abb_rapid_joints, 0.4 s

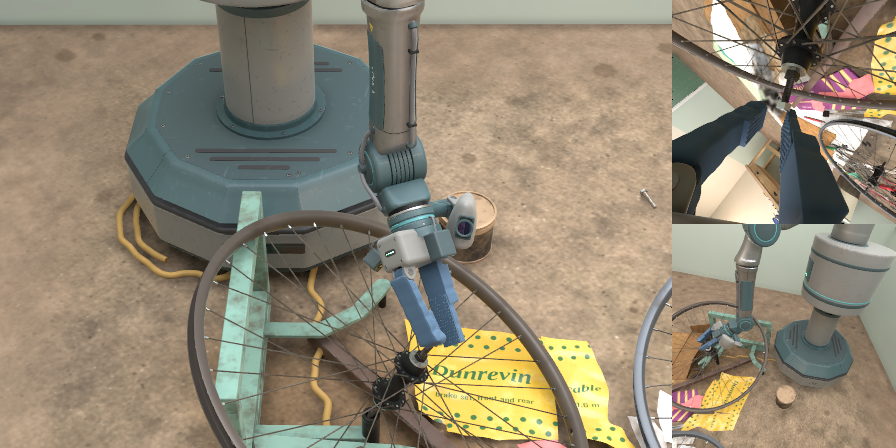R joints -29 107 71 7 -51 -30, 596 282 260, 75 30 -59, -60 69 -40, 23. Torso joints 10. Camera 1488 171 1285, -73 -3 -68, -2 100 -2
MoveAbsJ [-28.5,106.7,70.9,6.7,-51.4,-30.4], vmax, fine, tool0;
g_MoveTo 23.3;
Set_torso [10.1];

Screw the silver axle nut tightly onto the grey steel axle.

MoveAbsJ [-29.0,106.9,70.8,7.4,-51.9,-30.8], vmax, fine, tool0;
g_MoveTo 29.6;
